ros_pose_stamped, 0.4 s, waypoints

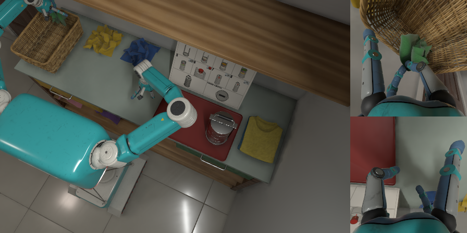R 429 -225 129, 1 0 -100, 65 76 0, 52, tips 0 -33 123, 92 0 112, 0 33 123, -96 0 109. L 646 464 170, 41 0 -91, -91 1 -41, 0, tips 0 -1 121, 83 0 119, 0 -14 120, -83 0 119. Base. Camera -44 -583 1330, 31 14 -94, 40 -92 0
right_pose: {position: {x: 0.4292, y: -0.2248, z: 0.1290}, orientation: {x: 0.344, y: 0.939, z: -0.001, w: 0.005}}
right_gripper: {position: 0.0521}
right_thumb: {thumb_x: 0.0000, thumb_y: -0.0326, thumb_z: 0.1232}
right_index: {index_x: 0.0921, index_y: 0.0000, index_z: 0.1121}
right_middle: {middle_x: 0.0000, middle_y: 0.0329, middle_z: 0.1229}
right_ring: {ring_x: -0.0962, ring_y: 0.0000, ring_z: 0.1086}
left_pose: {position: {x: 0.6460, y: 0.4644, z: 0.1705}, orientation: {x: -0.688, y: 0.694, z: -0.148, w: 0.152}}
left_gripper: {position: 0.0000}
left_thumb: {thumb_x: 0.0000, thumb_y: -0.0011, thumb_z: 0.1213}
left_index: {index_x: 0.0829, index_y: 0.0000, index_z: 0.1189}
left_middle: {middle_x: 0.0000, middle_y: -0.0135, middle_z: 0.1203}
left_ring: {ring_x: -0.0829, ring_y: 0.0000, ring_z: 0.1189}
base: {forward: 0.0000, left: 0.0000, turn_left: 0.000}

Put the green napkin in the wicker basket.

right_pose: {position: {x: 0.4291, y: -0.2248, z: 0.1290}, orientation: {x: 0.344, y: 0.939, z: -0.001, w: 0.005}}
right_gripper: {position: 0.0516}
right_thumb: {thumb_x: 0.0000, thumb_y: -0.0325, thumb_z: 0.1232}
right_index: {index_x: 0.0961, index_y: 0.0000, index_z: 0.1082}
right_middle: {middle_x: 0.0000, middle_y: 0.0325, middle_z: 0.1229}
right_ring: {ring_x: -0.0966, ring_y: 0.0000, ring_z: 0.1084}
left_pose: {position: {x: 0.6448, y: 0.4615, z: 0.1389}, orientation: {x: -0.688, y: 0.692, z: -0.154, w: 0.151}}
left_thumb: {thumb_x: 0.0000, thumb_y: -0.0234, thumb_z: 0.1010}
left_index: {index_x: 0.0849, index_y: 0.0000, index_z: 0.1172}
left_middle: {middle_x: 0.0000, middle_y: 0.0170, middle_z: 0.0974}
left_ring: {ring_x: -0.0849, ring_y: 0.0000, ring_z: 0.1172}
